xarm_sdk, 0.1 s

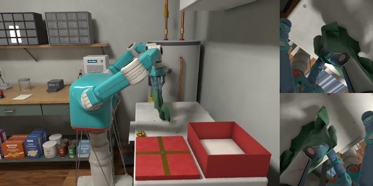R 423 -152 235, 11 1 -99, -99 0 -11, 0, tips 0 -4 124, 75 0 122, 0 9 124, -76 0 122. L 419 128 237, 11 -1 -99, 99 2 11, 0, tips 0 4 124, 75 0 122, 0 -9 124, -75 0 122. Base. Camera 306 -1214 529, 0 96 -29, 100 -1 -2
right.set_servo_cartesian([423.4, -152.0, 235.5, -173.6, 0.6, -89.9])
right.set_gripper_position(0)
right.move_thumb(0.0, -3.6, 123.9)
right.move_index(75.0, 0.0, 121.7)
right.move_middle(0.0, 8.9, 123.8)
right.move_ring(-75.6, 0.0, 121.6)
left.set_servo_cartesian([419.3, 127.6, 237.5, 173.4, 0.5, 90.8])
left.set_gripper_position(0)
left.move_thumb(0.0, 3.7, 123.7)
left.move_index(74.9, 0.0, 122.3)
left.move_middle(0.0, -9.1, 123.9)
left.move_ring(-75.0, 0.0, 121.5)
base.move(0.0, 0.0, 0.0)

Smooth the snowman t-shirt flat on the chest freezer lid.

right.set_servo_cartesian([434.1, -152.0, 264.2, -169.7, 0.1, -89.9])
right.move_thumb(0.0, 32.8, 85.8)
right.move_index(74.8, 0.0, 122.4)
right.move_middle(0.0, -36.0, 67.8)
right.move_ring(-75.8, 0.0, 122.0)
left.set_servo_cartesian([429.2, 128.7, 266.2, 169.4, 0.5, 90.8])
left.move_thumb(0.0, -33.1, 85.5)
left.move_index(75.6, 0.0, 121.7)
left.move_middle(0.0, 36.4, 67.4)
left.move_ring(-75.4, 0.0, 121.5)
